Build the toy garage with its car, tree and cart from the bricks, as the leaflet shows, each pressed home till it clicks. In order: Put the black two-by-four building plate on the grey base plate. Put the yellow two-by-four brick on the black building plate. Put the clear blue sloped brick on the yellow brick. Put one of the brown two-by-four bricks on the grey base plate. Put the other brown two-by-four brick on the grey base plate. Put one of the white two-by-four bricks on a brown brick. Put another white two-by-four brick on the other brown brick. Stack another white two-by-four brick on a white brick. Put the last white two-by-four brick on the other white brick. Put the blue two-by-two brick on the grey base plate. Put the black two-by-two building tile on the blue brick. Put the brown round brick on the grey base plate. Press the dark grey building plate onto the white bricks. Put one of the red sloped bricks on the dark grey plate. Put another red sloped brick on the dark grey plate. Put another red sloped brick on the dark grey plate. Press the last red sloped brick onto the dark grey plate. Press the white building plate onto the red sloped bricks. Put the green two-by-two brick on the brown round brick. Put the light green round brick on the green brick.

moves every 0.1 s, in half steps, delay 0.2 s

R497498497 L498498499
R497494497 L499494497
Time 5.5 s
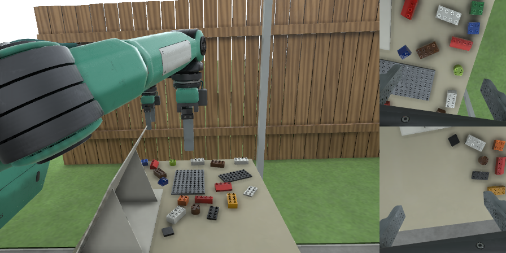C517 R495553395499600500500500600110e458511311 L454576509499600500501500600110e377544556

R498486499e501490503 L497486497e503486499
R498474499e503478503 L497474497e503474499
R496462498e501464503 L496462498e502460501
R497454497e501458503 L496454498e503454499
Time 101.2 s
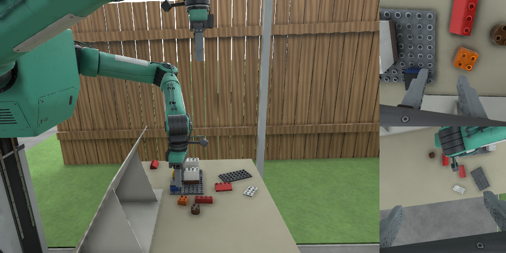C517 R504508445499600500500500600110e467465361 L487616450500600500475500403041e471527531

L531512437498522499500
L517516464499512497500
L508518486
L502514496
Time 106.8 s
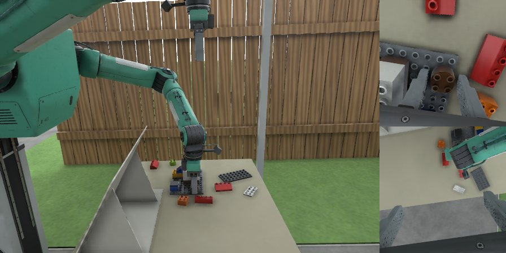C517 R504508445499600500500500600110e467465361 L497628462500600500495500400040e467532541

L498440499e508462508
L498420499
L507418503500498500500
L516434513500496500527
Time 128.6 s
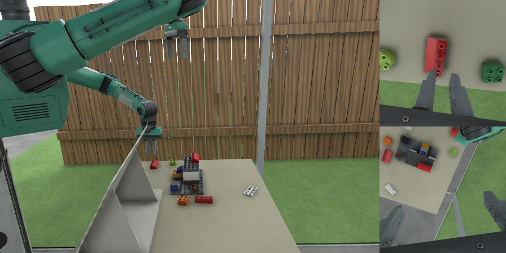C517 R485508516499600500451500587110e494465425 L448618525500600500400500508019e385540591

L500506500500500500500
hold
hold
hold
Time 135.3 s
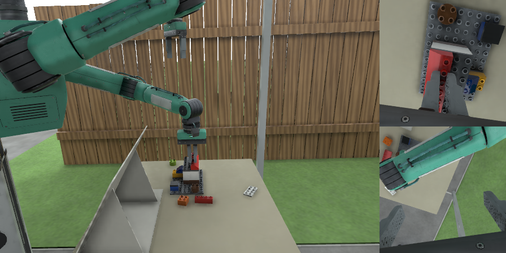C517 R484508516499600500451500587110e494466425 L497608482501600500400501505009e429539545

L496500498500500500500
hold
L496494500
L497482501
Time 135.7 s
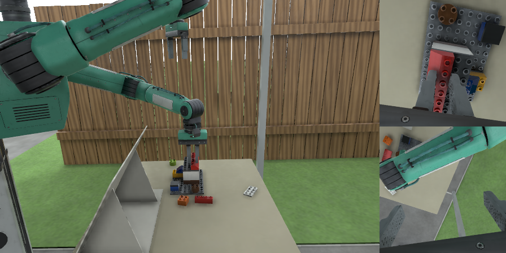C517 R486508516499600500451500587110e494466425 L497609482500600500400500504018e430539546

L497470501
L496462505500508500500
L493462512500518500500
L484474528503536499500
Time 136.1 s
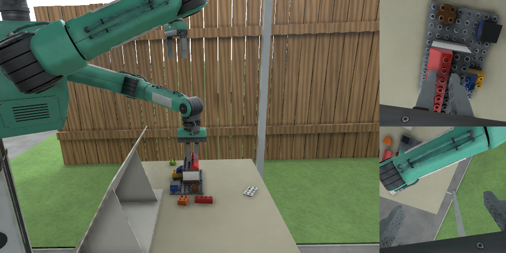C517 R485508516499600500451500587110e494465425 L497605483500600500400500504018e430538547

L478490543503554499500
L471504553503568499500e478486547
L470510555503574499540e475484550
L468514550503576497540e474488547
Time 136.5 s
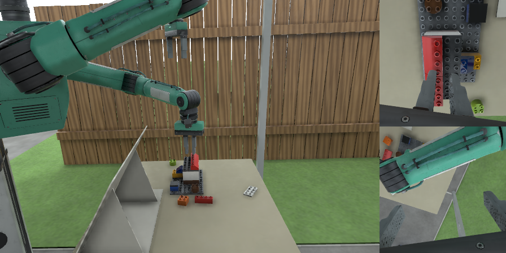C517 R485508515499600500451500587110e494465425 L494600488501600501404500529018e428535553

L465514542503576497540e473494543
L461514531503576497529e475492539
L457514521503574497500e476490536
L455512509502574496500
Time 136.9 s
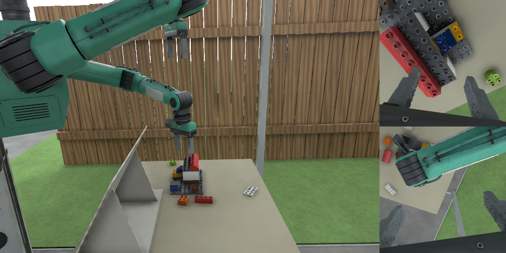C517 R485508516499600500451500587110e494465425 L488603498503600502433500574070e422532563

L452512501502576496500
L449512492502576496500
L443514485502574496500e483494521
L442514478500576496500e486492518
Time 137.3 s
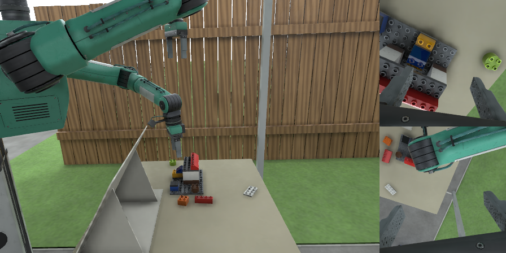C517 R485508516499600500451500587110e494465424 L477607501507600501489500599080e416530572

L441514475499576497500e487494516
L440514473499576497500e490494513
L439514474499574497500
L439514474497574497500
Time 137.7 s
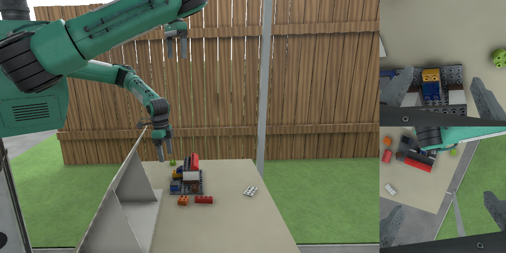C517 R485508516499600500451500587110e494465425 L465610497509600496543500590080e413528575

L438512472497576497500
L438512472496576498500
L440512473496576498500e502490501
L439514474496576498500e505490498
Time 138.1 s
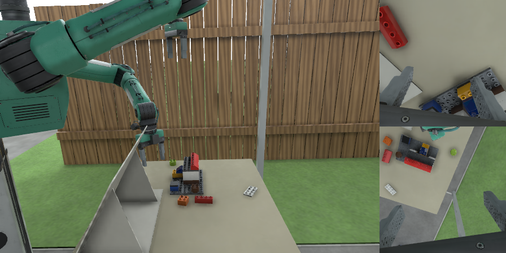C517 R485508516499600500451500587110e494465425 L454613492508599490580500560080e411528577

L437514474496574498500e509490495
L439514474497570501500
L445512477497564501500
L459516483497548501500
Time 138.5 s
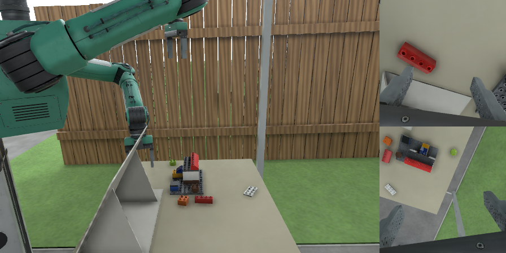C517 R485508516499600500451500587110e494465425 L440616486501599484600500503080e413526576

L473518491498530499500
L486518496500514500500
L494514498
L499508497
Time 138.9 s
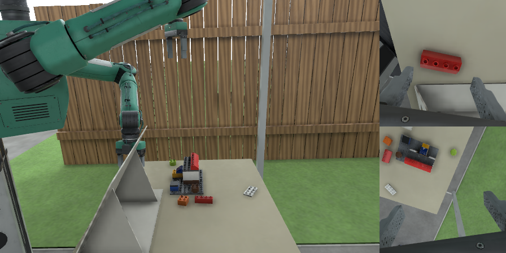C517 R485508516499600500451500587110e494465425 L432620484495598483596500472080e414527574

hold
hold
hold
hold
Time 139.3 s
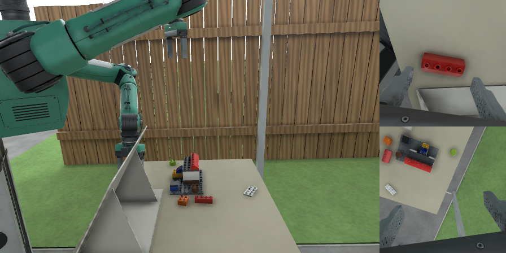C517 R485508516499600500451500587110e494465425 L432621483495598483596500471080e414528574

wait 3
L499512497
L497526497
L496532498
L497530501
L498520499
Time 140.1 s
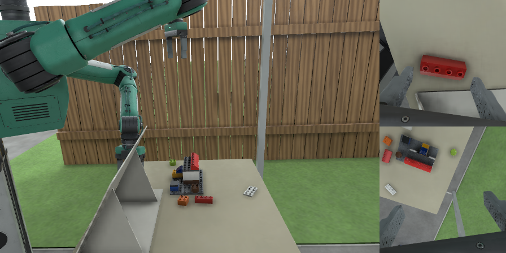C517 R485508516499600500451500587110e494465425 L432625483495598483596500471080e414529573

L498512499500500500460
L498504499500500500460
L498500499500500500460
L498500499500500500490
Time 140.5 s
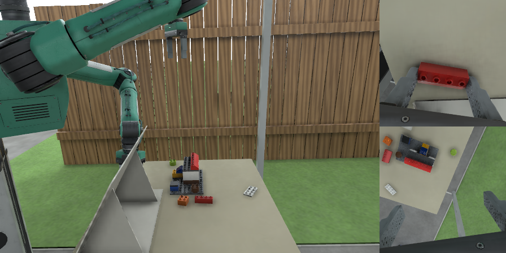C517 R485508516499600500451500587110e494465425 L432629483495598483596500471063e414533573

L498498499500500500490
L498486499500500500490
L501470498500502500500
L508456501501508498500e508464506
L522448505501516498500e514452502
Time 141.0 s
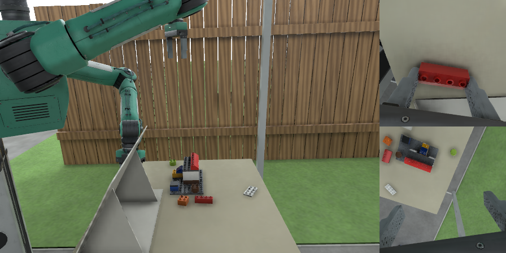C517 R485508516499600500451500587110e494465425 L432627483495598483596500471062e414532573

L546450510500530500500e522444494
L573456518499548502500e528444484
L595462522500562500500e529456477
L608466526500572500500e529472471
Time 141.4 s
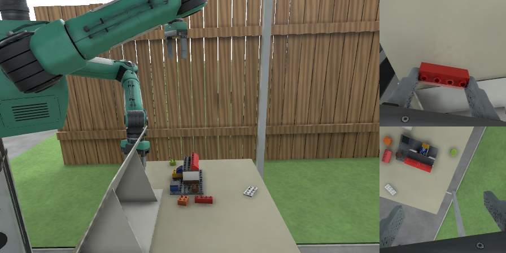C517 R485508516499600500451500587110e494465425 L441617486491598485587500451062e418520572

L614470528501576498500e533478464
L613470530501576498500
L611468529501574498500
L608470528500572500500
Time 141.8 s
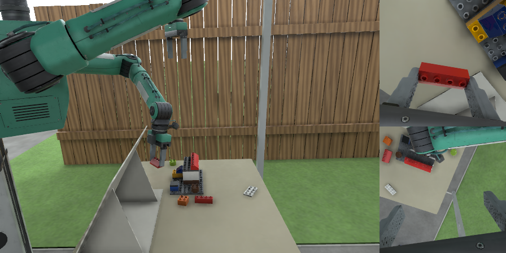C517 R485508516499600500451500587110e494465425 L462611491485598490556500417062e423515567

L594476524500564500500e533500447
L578486522499554497500e529502451
L554500516499538497500
L531514509501524498500
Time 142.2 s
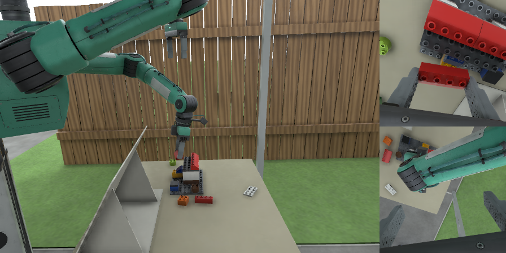C517 R485508516499600500451500587110e494465425 L486605497482598499507500400062e431514555

L511518505
L502514501
hold
hold
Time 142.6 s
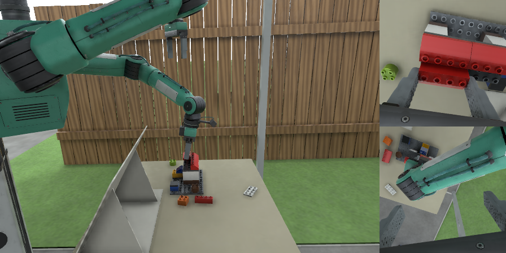C517 R485508516499600500451500587110e494465425 L491608498482598501496500400062e433516551

L497498501
hold
hold
hold
L502502501
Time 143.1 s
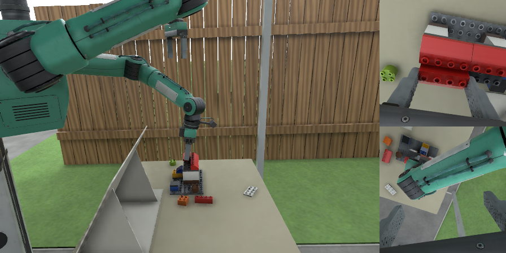C517 R485508516499600500451500587110e494465424 L491609498483598501496500400062e433517551

L505506504501500498500
L503510503
L500510500
L499502497
L499496497
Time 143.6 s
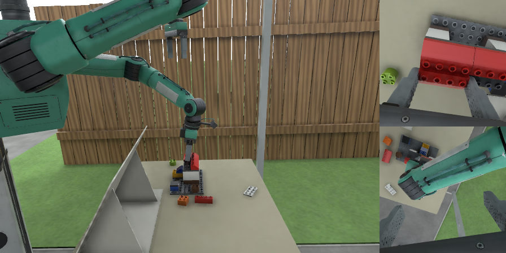C517 R485508516499600500451500587110e494465424 L492610499483599501496500400062e433518551

L498504499
L496514500
L496522500
L495528502
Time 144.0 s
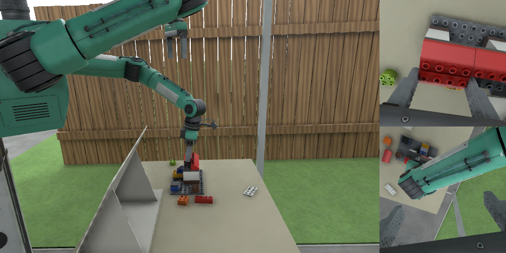C517 R485508516499600500451500587110e494465425 L492611499483599501496500400062e433519550

L495528502
hold
hold
L496512500
L498504499500500500510
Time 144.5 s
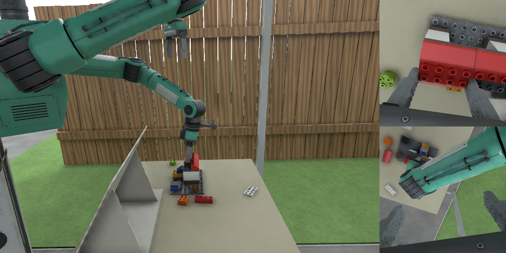C517 R484508516499600500451500587110e494465425 L492612499484599501496500400063e433520550

L498502499
L496502498
hold
L496496498
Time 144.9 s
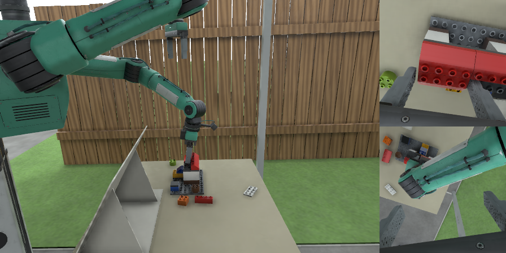C517 R485508516499600500451500587110e494465425 L492612499484599501496500400073e433520550

L496486498
L499472502e504482500
L499458513e500472511
R496500498 L499448528500498500500e489468526
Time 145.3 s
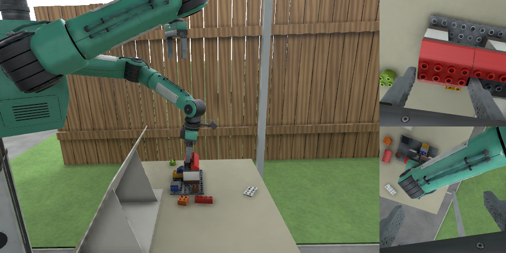C517 R485508516499600500451500587110e494465424 L492609498484599501496500400073e433518551

R499510491500502500500 L499448558499494497500e480468543
R502524479500506500500 L499454591500492496500
R510548461500510500500 L500462613499490493500
R515570443500516500500 L502466620499488493500e454482568
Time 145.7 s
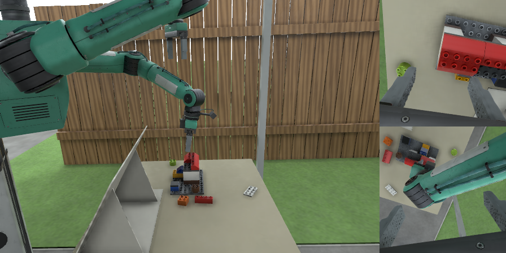C517 R485509514499600500451500587110e495466424 L492600507485599500499500400073e431512556

R522588427500520500500 L502466624500488494500e456476559
R522596416500522500460 L500466624502488494500
R524602412500522500460 L501468622501490492500
R524604412500522500460 L500468624501490492500
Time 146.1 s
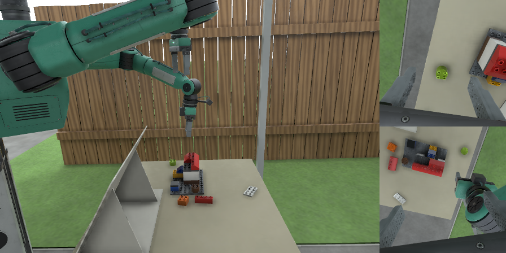C517 R489525502499600500462500593110e500472412 L493593533490599499507500400073e421506571

R523602414500522500460e511548418 L499468626501488492500e460488538
R523602414500524500460 L499468626502488494500e465488531
R523600414501524498470 L501468617502490494500e470494524
R526602413501522498500 L501472607502490494500e477500519
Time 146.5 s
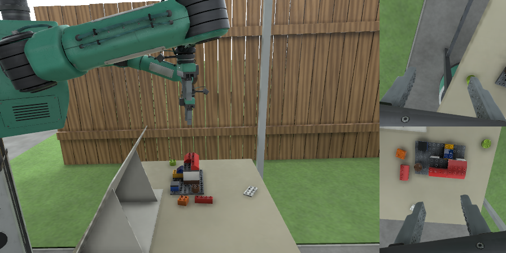C517 R494547484499600500478500598038e503483394 L493587559495600499515500401073e410503582

R525604415500522500500 L500478582502492494500e486502512
R523604419498522499500 L499484558502494496500e491498505
R519608423498520499500 L498490536
R519612430500518500500 L499492519
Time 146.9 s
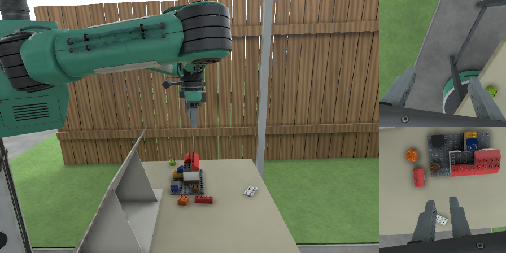C517 R500569466500600500495500600019e503493377 L494582579499600500521500402073e404502587

R517620440500516500500
R514624452501512498500
R508624466501508498500e498554504
R506618476500506500500e501552513
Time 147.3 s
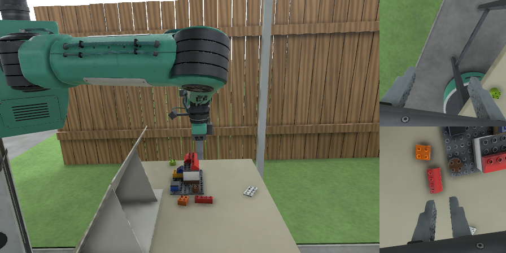C517 R504597451500600500508500600019e500507365 L494581583499600500522500403073e403501587

R503594488500504500500e503540519
R500568494
R496538498
R498520499
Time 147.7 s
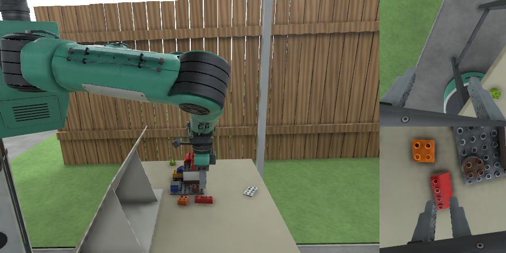C517 R505618448499600500512500599019e500516368 L494581583499600500522500403073e404501587

R497506501
hold
hold
hold
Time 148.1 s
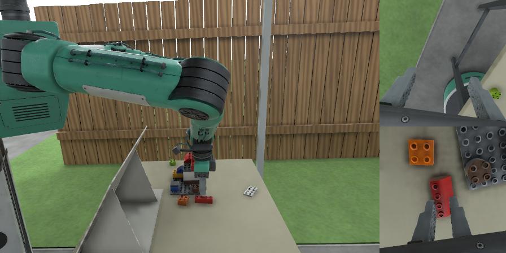C517 R505621448500600500512500599019e500518368 L494581583499600500522500403073e404501587

hold
R497496501 L496498500
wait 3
R499504491
R502512486500502500500
R501518487
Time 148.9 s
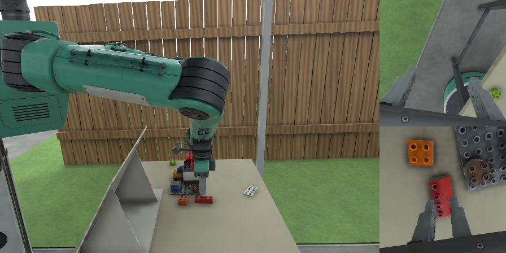C517 R505621448500600500512500599019e500517369 L494581583499600500522500403073e403501588

R500518494
R499512497
R498506499
R498502499501502498500
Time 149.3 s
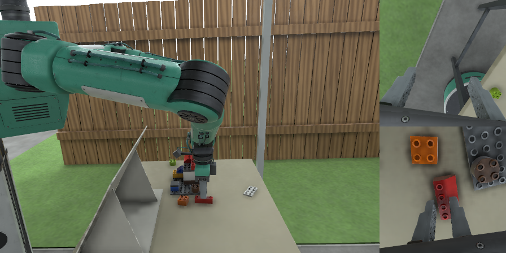C517 R505625446500600500513500599019e500519368 L494581583499600500522500403073e403501588

R498500499501502498481
R498498499500500500500
hold
R497498501
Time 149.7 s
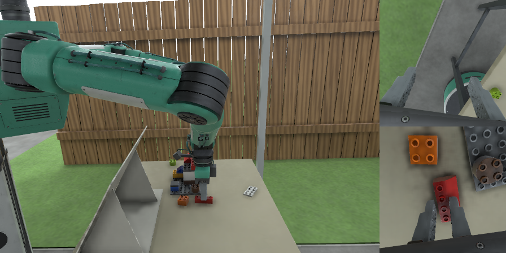C517 R505626446500600500513500599009e500520368 L494581583499600500522500403073e403501588

R497496501
R498484499
R498466499
R497442503500496500500
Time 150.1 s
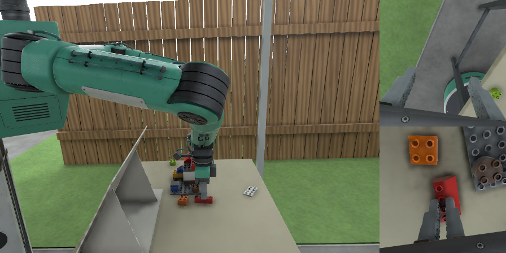C517 R505625446500600500513500599009e500520368 L494581583499600500522500403073e403501588

R494426508500488500500
R489422521500470500500
R483428534498454499500
R478442547498440499500e515470541
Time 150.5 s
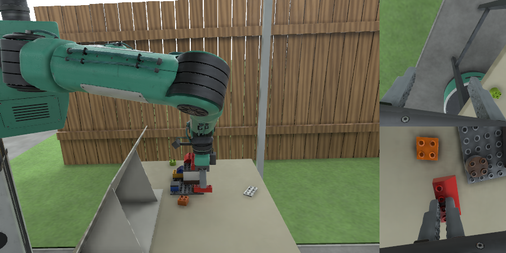C517 R505613447500600501507499600009e500515365 L494581583499600500522500403073e403501588

R475456555498430499500e518472551
R476470557500426500500e516482559
R476478557500424500500
R474480556500424500500
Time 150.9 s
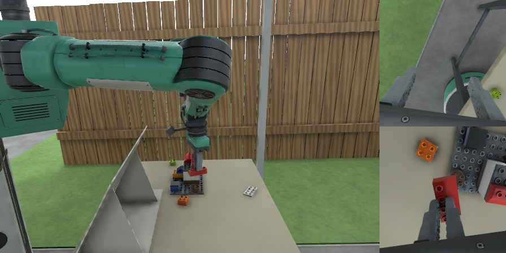C517 R501602457500600500462500592009e502508371 L494581583499600500522500403073e403501588

R474482556500424500500
R476484557500424500500
R477484555500426500500
R476486553500428500500
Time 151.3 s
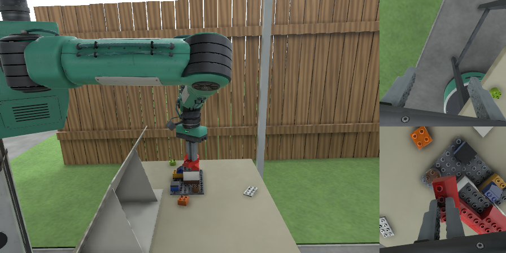C517 R496598471500600500415500553009e505506386 L494581583499600500522500403073e403501588

R478490547501434498500e503490560
R483504534501452498500e501496548
R489514521500470500500e500510530
R494518508500486500500
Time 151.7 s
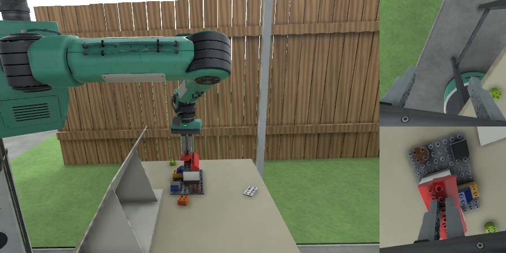C517 R492597481500600500400500509009e506504397 L494581583499600500522500403073e403501588

R497514501
hold
hold
R498498499
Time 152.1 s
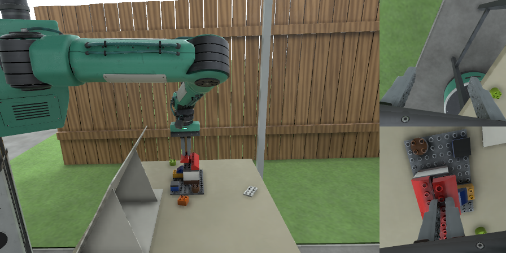C517 R491600482500600500400500503009e506506398 L494581583499600500522500403073e403501588

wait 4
R499500497
hold
hold
hold
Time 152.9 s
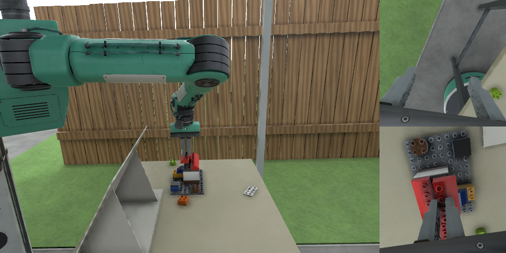C517 R491600482500600500400500503009e506506398 L494581583499600500522500403073e403501588

R504500502
R509504504
R509510504
R504518502
R502524501
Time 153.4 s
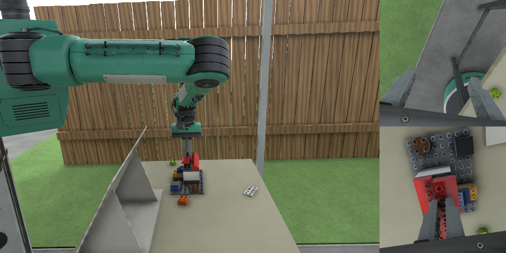C517 R493601482500600500400500503009e506507399 L494581583499600500522500403073e403501588

R502524501
R502520501
R502514501
R498508499
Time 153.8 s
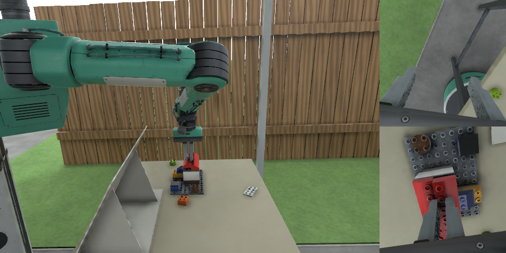C517 R493606483500600500400500503009e506510400 L494581583499600500522500403073e403501588

R496506498
hold
hold
R498502499
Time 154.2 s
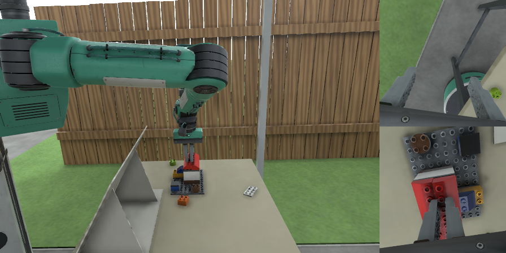C517 R493607483501600500400501503009e505511401 L494581583499600500522500403073e403501588

R498500499500500500510
hold
hold
hold
R499498497
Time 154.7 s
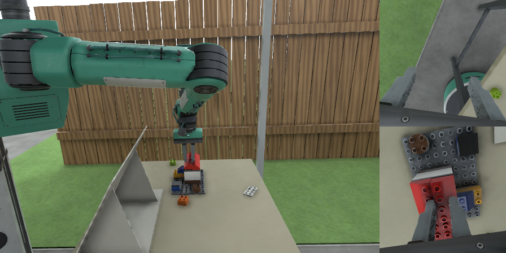C517 R493607483501600500400501503019e505511401 L494581583499600500522500403073e403501588

R499488497
R496480498500500500481
R494482500
R492492499
R494500500
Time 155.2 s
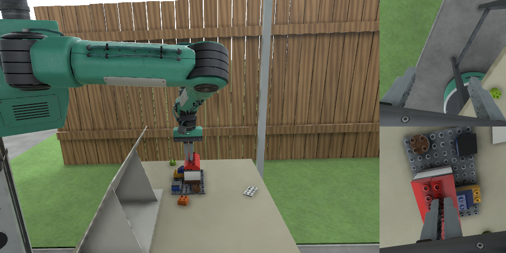C517 R493605483501600500400501503000e506509400 L494581583499600500522500403073e403501588

R496504498
R498506499
R498508499
R498512499
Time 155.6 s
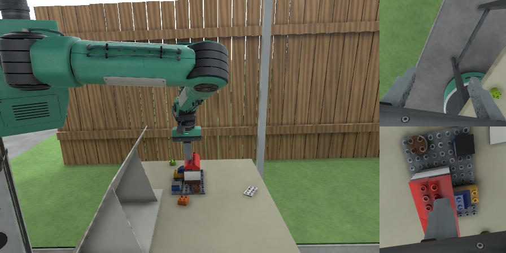C517 R492605483500600500400500503000e506510400 L494581583499600500522500403073e403501588

R498518499
R498522499
R496528498
R496532498
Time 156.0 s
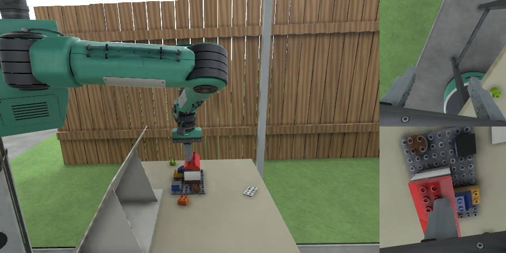C517 R493607483501600500400501503000e505510401 L494580583500600500522500402073e403501588

R499532497
hold
hold
hold
